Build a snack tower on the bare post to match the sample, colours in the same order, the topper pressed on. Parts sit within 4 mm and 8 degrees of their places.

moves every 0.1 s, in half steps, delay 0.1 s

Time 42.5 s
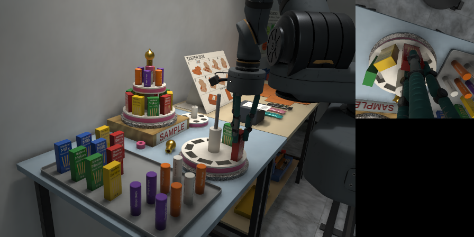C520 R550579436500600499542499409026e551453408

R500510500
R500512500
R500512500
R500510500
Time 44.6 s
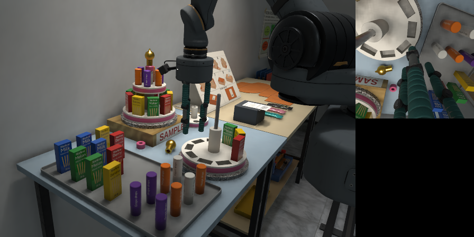C520 R512572435501600499541499409042e531454400

R389504519
R391504520
R391504520502498502500
R391504522
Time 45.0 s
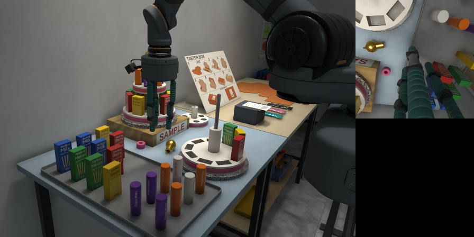C520 R488572439502600499542498409042e518462403

R391504522
R393504522
R399506521
R429518514
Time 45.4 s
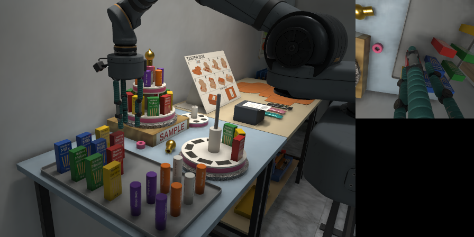C520 R465573444502600500542499409042e506475407

R460528509
R483520505
hold
hold
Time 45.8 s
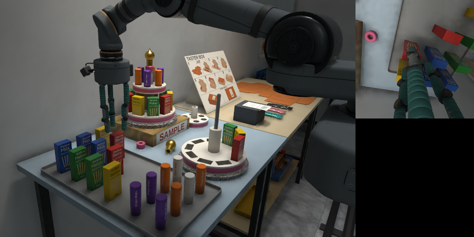C520 R457577445501600500542499409042e500486410

hold
R500512502
R500526502
R500536502500502500500
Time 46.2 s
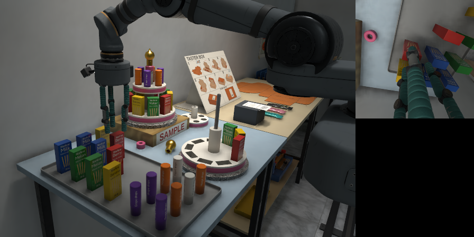C520 R457579445501600500542500409042e500486410

R500538502500502502500
R500532502500502502500
R500524500
R500514500
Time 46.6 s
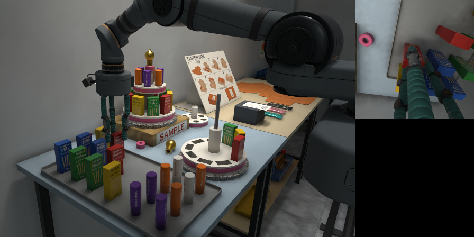C520 R457586446500600499541499409042e500491411

hold
hold
R500500500500500500480
R500500500
hold
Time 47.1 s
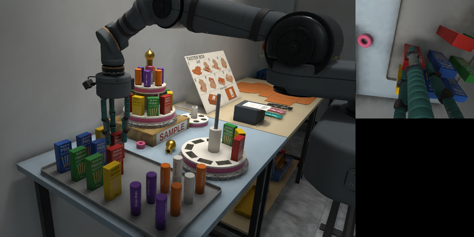C520 R457588446500600500541500409042e499492411

hold
hold
hold
hold
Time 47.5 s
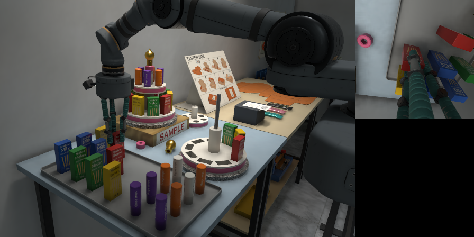C520 R457588446500600499541500409027e499492411

hold
R502478500
R508456503500504500500
R529442509500512500500
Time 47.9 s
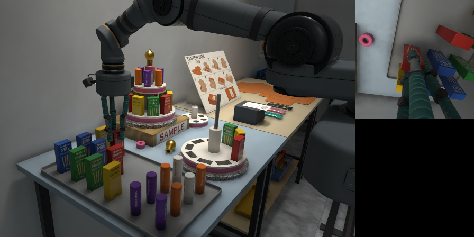C520 R457584446500600500540500409026e500491411

R556440518498520500500
R577458524498528498500
R589480528498534498500
R593492528498536498500
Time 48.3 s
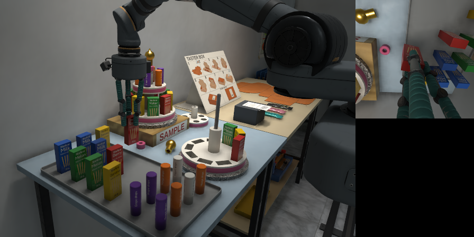C520 R470574450499600500524500403026e507478411

R593494528500534498500e546474506
R595494529500534498500
R593494528500536498500
R592494530498536498500
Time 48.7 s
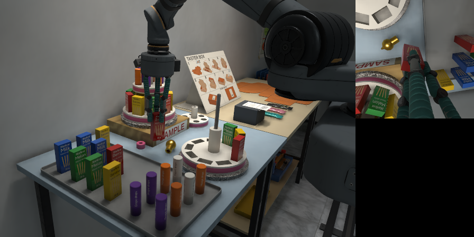C520 R490573456499600500498500400026e518471413

R592494530498534498500
R593494528500534498500
R593494528500534498500
R590494530500534498500
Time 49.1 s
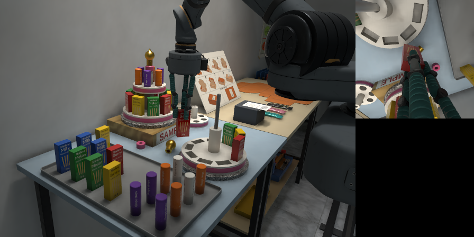C520 R511571462499600500471500404026e529466416

R592496530498536498500
R591500528498534498500
R581508526500530500500
R550522517500520500500
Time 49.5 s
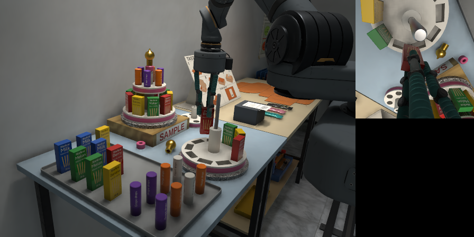C520 R530571468500600499448499415026e540464420

R523532506500510498500
R506524503
hold
hold
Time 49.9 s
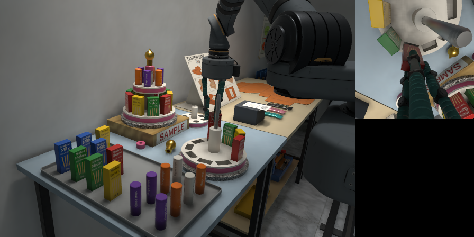C520 R535576470500600499442500419026e543467423

hold
hold
R498504500
R500508498
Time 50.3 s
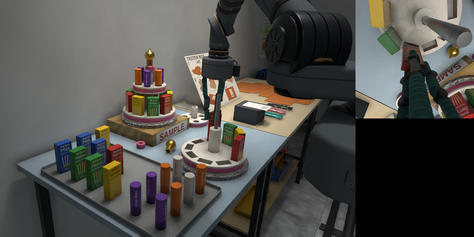C520 R535576470500600499442500419026e543467423

R500512498500502502500
R500512498
R500512500
R500510500
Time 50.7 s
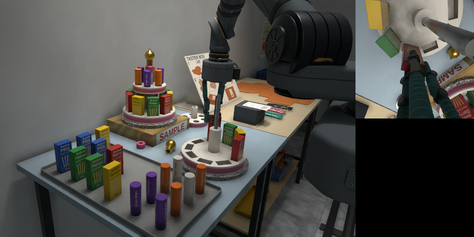C520 R535579470500600499441499419026e543468424

R500510500
R500510500
R500512500
R498512500
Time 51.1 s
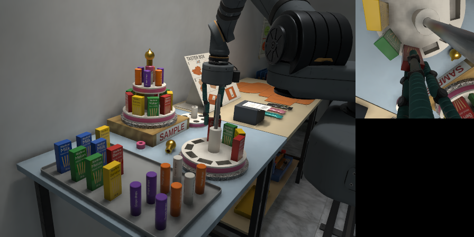C520 R535581470499600499441499419026e543470425

R498512500
R500510500500500500510
R500506500500500500508
hold
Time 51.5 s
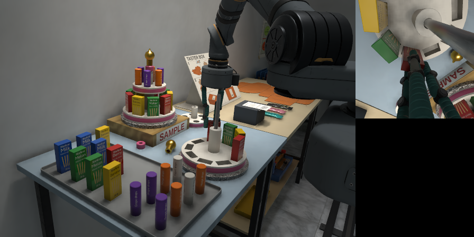C520 R535583469500600499441499419028e543471425

hold
hold
hold
R500476500
R494452497500498500508
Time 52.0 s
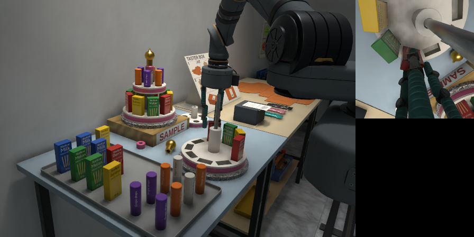C520 R535583469500600499441499419034e543471426

R474440487500492500500
R448446473500482500500
R424470456500474500500
R415494443498470500500
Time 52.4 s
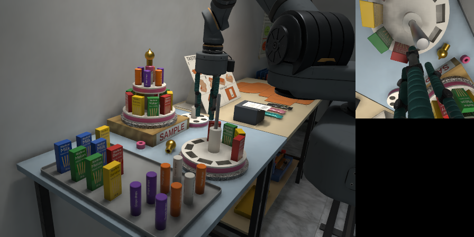C520 R527571466499600500449500414042e540464420

R412506436498468500500
R412504434500468500500
R412502432500468500500
R415502430500468500500
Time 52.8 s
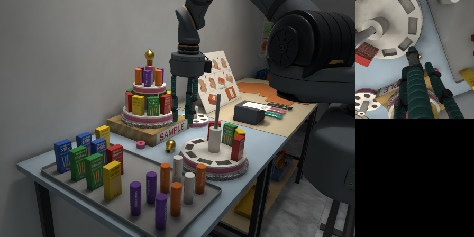C520 R508572452500600499471499404042e530463410

R416504433500468500500
R414502432500468500500
R414502432500468500500
R415502430498468502500
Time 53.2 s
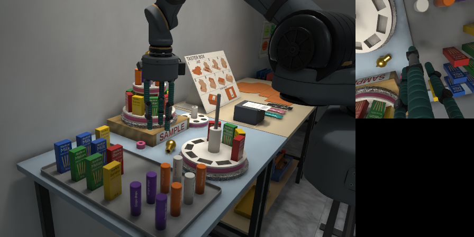C520 R489572437501600500495500400042e519463401

R415502430498468502500
R415502430500468502500
R414502432500468502500
R416502433500470500500
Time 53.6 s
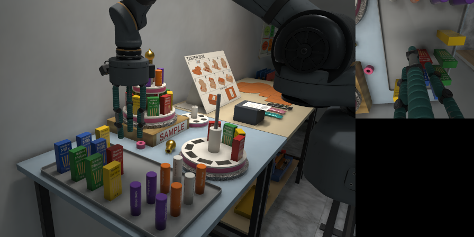C520 R470573422501600499520499402042e508466391

R416502433500468502500
R422506438500470502500
R443516456500480502500
R470526476500490502500
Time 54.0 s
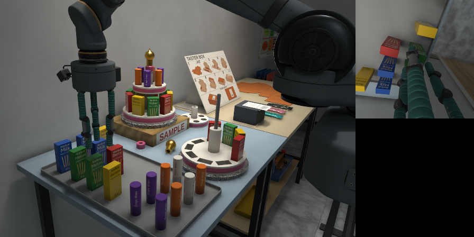C520 R452574408501600500542499409042e498471384

R489518494500496502500
R496506499500498502500
hold
hold
